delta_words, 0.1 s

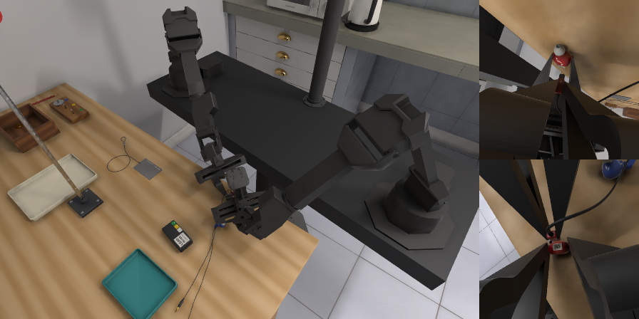R -35 674 478, 32 81 -48, -89 7 -46, 18. L -31 644 459, -29 53 80, -94 2 -35, 5. Camera 688, -1 73 68, 100 2 0

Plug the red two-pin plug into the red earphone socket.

R right 0 tipaway 0 close 1 L left 1 away 2 ccw 1 close 2
